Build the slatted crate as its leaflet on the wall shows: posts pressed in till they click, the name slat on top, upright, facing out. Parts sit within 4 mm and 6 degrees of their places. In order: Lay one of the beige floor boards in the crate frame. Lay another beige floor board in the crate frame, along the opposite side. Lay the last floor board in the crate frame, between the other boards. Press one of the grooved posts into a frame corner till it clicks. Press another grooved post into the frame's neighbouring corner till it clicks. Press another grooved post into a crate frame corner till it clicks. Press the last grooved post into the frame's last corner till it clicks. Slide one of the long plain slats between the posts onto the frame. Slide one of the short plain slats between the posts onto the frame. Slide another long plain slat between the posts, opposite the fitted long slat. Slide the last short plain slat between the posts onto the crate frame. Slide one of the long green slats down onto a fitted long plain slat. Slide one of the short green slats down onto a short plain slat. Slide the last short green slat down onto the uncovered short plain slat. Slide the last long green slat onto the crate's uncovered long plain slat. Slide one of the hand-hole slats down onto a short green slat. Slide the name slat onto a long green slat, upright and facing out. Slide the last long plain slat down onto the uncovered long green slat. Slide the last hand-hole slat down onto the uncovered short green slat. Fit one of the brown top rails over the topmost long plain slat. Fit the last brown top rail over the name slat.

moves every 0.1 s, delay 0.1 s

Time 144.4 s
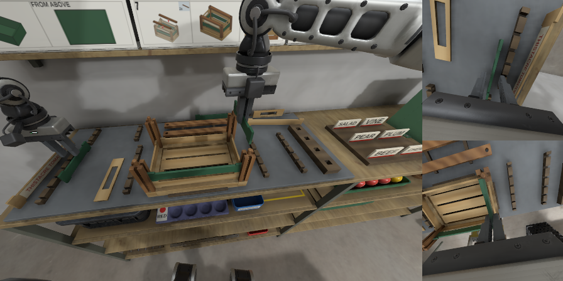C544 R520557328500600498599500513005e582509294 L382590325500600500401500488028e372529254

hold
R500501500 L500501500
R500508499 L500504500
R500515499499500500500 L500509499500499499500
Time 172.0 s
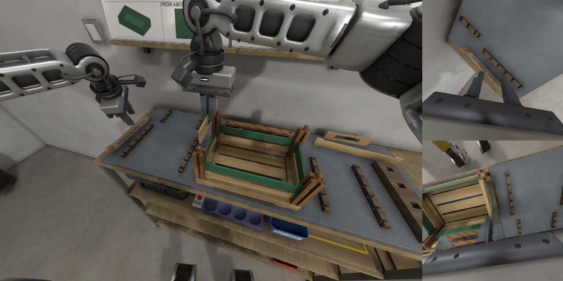C544 R498557330501600504404500529005e563510299 L426576356492594533521534408038e385522281

L491507505495482498497
L491507506495482498500
L492507505495483497500
L492507505495483497500
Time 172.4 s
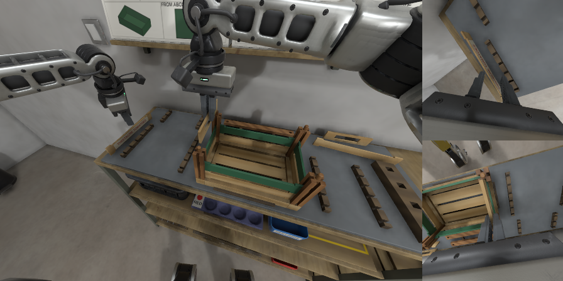C544 R498557330501600504404500529005e563510299 L422579358488597522546525415035e388523285

L493507505495483497500
L493507505495482497500
L493507505496482496497
L494507505496483496500
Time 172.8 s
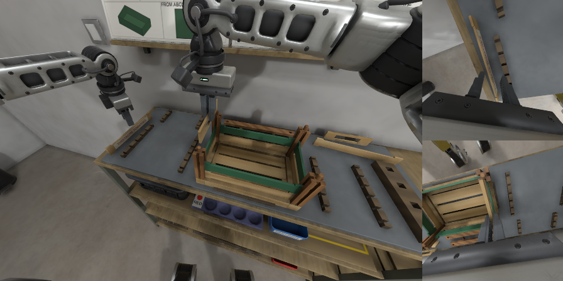C544 R498557330501600504404500529005e563510299 L418582360489599511569516429035e392524289

L494507504496483496500
L494507504497482495500
L494508505498483495497
L495509505498484495500
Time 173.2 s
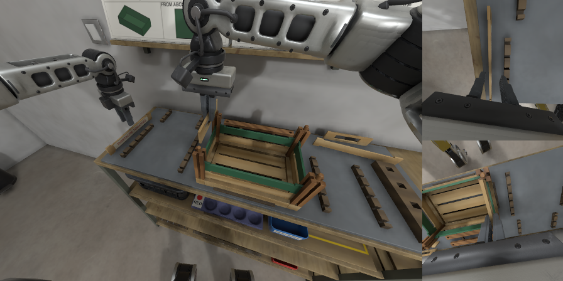C544 R498557330501600504404500529005e563510299 L416585362495600503586506450029e395526292

L497510504498486496500
L497510503499490497500
L498508502499494498500
hold
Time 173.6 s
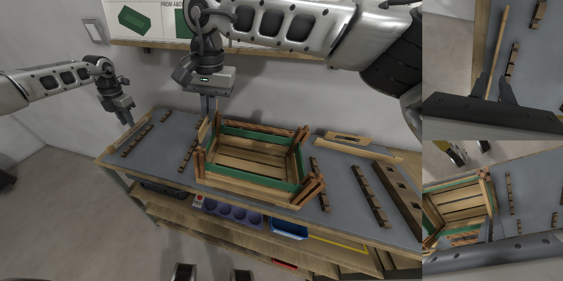C544 R498557330501600504404500529005e563510299 L414590364500600500594500467029e397528294

hold
hold
R500508500 L500505501501501501500
R501515500 L501510503
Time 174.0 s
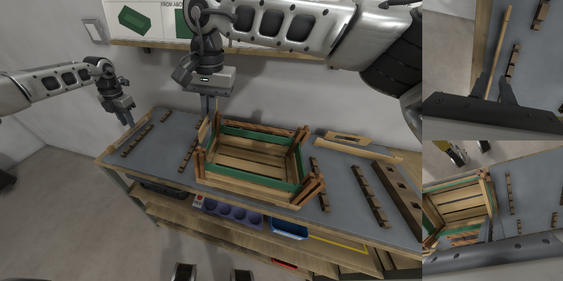C544 R498557330501600504404500529005e563510299 L414590364500600500595500468029e397529294

R501514500501500499500 L501514503
R500508500 L501514502
R499504498 L500514500
R500502498 L499512500501500500471
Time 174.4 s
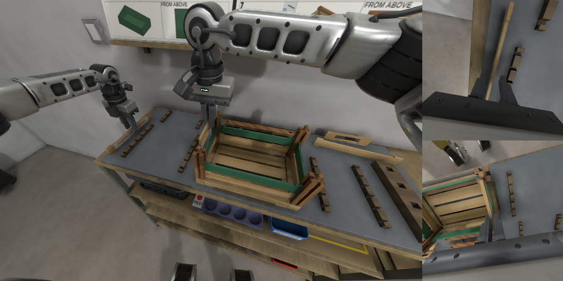C544 R498562329502600505404500529005e563513300 L415596365499600500594501467029e399531295

R500504500498500501500 L500506500
R500505500497500501500
R500504500 L500500500
R500501500499500500500
